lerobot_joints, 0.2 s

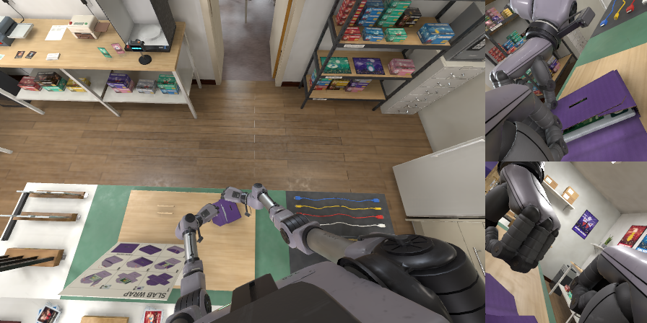R joints 6 -8 39 99 -48 -135, 365 46 54, 34 48 -81, 46 66 59, 5, tips 14 21 108, 22 42 64, 5 40 64, -11 38 59, -27 36 54. L joints -9 -1 73 52 -59 -97, 294 115 39, 6 -16 -98, -32 93 -18, 5, tips 15 -18 108, 20 -31 78, 5 -44 74, -11 -40 66, -27 -38 60. Torso joints 760. Base. Camera 210 -19 1026, 31 -12 -94, -36 -93 0
{"right_j1.pos": 6.2, "right_j2.pos": -7.8, "right_j3.pos": 39.2, "right_j4.pos": 99.1, "right_j5.pos": -47.7, "right_j6.pos": -135.3, "right_grip.pos": 5, "right_thumb_x.pos": 14.4, "right_thumb_y.pos": 21.1, "right_thumb_z.pos": 107.7, "right_index_x.pos": 21.7, "right_index_y.pos": 42.0, "right_index_z.pos": 63.8, "right_middle_x.pos": 5.0, "right_middle_y.pos": 40.3, "right_middle_z.pos": 63.7, "right_ring_x.pos": -11.3, "right_ring_y.pos": 37.8, "right_ring_z.pos": 58.5, "right_little_x.pos": -26.9, "right_little_y.pos": 36.4, "right_little_z.pos": 54.2, "left_j1.pos": -8.8, "left_j2.pos": -1.4, "left_j3.pos": 73.4, "left_j4.pos": 52.0, "left_j5.pos": -59.0, "left_j6.pos": -97.3, "left_grip.pos": 5, "left_thumb_x.pos": 15.3, "left_thumb_y.pos": -17.6, "left_thumb_z.pos": 108.2, "left_index_x.pos": 20.3, "left_index_y.pos": -31.3, "left_index_z.pos": 77.6, "left_middle_x.pos": 5.0, "left_middle_y.pos": -43.8, "left_middle_z.pos": 74.3, "left_ring_x.pos": -11.3, "left_ring_y.pos": -40.3, "left_ring_z.pos": 66.4, "left_little_x.pos": -27.0, "left_little_y.pos": -37.6, "left_little_z.pos": 59.6, "t1.pos": 760.4, "forward.pos": 0.0, "left.pos": 0.0, "turn_left.pos": 0.0}

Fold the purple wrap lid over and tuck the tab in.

{"right_j1.pos": 6.4, "right_j2.pos": -7.6, "right_j3.pos": 37.9, "right_j4.pos": 100.7, "right_j5.pos": -48.5, "right_j6.pos": -136.7, "right_grip.pos": 8, "right_thumb_x.pos": 14.9, "right_thumb_y.pos": 17.8, "right_thumb_z.pos": 107.9, "right_index_x.pos": 21.7, "right_index_y.pos": 42.0, "right_index_z.pos": 64.0, "right_middle_x.pos": 5.0, "right_middle_y.pos": 40.3, "right_middle_z.pos": 63.4, "right_ring_x.pos": -10.8, "right_ring_y.pos": 37.2, "right_ring_z.pos": 59.0, "right_little_x.pos": -27.1, "right_little_y.pos": 35.9, "right_little_z.pos": 54.5, "left_j1.pos": -9.2, "left_j2.pos": 0.0, "left_j3.pos": 74.1, "left_j4.pos": 53.4, "left_j5.pos": -59.6, "left_j6.pos": -97.3, "left_grip.pos": 6, "left_thumb_x.pos": 16.0, "left_thumb_y.pos": -18.3, "left_thumb_z.pos": 108.0, "left_index_x.pos": 20.3, "left_index_y.pos": -33.3, "left_index_z.pos": 73.6, "left_middle_x.pos": 5.0, "left_middle_y.pos": -43.8, "left_middle_z.pos": 74.6, "left_ring_x.pos": -11.3, "left_ring_y.pos": -40.3, "left_ring_z.pos": 66.7, "left_little_x.pos": -27.0, "left_little_y.pos": -37.6, "left_little_z.pos": 60.0, "t1.pos": 760.1, "forward.pos": -0.1, "left.pos": 0.1, "turn_left.pos": 0.0}
